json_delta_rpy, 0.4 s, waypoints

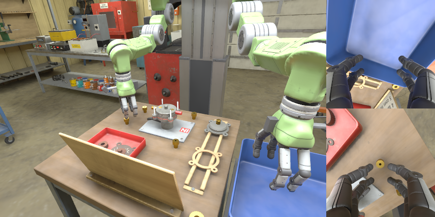R 438 -164 875, 0 0 -100, -65 -76 0, 32, tips 19 -24 146, 18 24 147, -18 24 146, -18 -24 147. L 587 370 911, 5 -7 -100, 92 38 2, 81, tips 18 49 146, 18 -48 146, -18 -48 147, -18 49 147. Base. Camera 975 296 1251, -78 -42 -47, -45 89 -5

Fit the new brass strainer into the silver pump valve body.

{"right": {"position": {"x": -0.9, "y": 0.3, "z": 0.5}, "rotation": {"roll": 0.0, "pitch": -0.1, "yaw": -0.4}, "thumb": {"thumb_x": 0.0, "thumb_y": 0.4, "thumb_z": 0.0}, "index": {"index_x": 0.0, "index_y": -0.4, "index_z": -0.1}, "middle": {"middle_x": 0.0, "middle_y": -0.4, "middle_z": -0.1}, "ring": {"ring_x": 0.0, "ring_y": 0.4, "ring_z": -0.1}}, "left": {"position": {"x": -1.2, "y": 0.0, "z": 0.5}, "rotation": {"roll": 0.3, "pitch": -0.4, "yaw": 0.3}, "grip": 0.65, "thumb": {"thumb_x": 0.5, "thumb_y": 0.4, "thumb_z": 0.0}, "index": {"index_x": 0.0, "index_y": -0.6, "index_z": 0.0}, "middle": {"middle_x": 0.0, "middle_y": -0.6, "middle_z": -0.1}, "ring": {"ring_x": 0.0, "ring_y": 0.7, "ring_z": -0.1}}, "base": {"forward": 6.0, "left": 1.0, "turn_left": -1.3}}
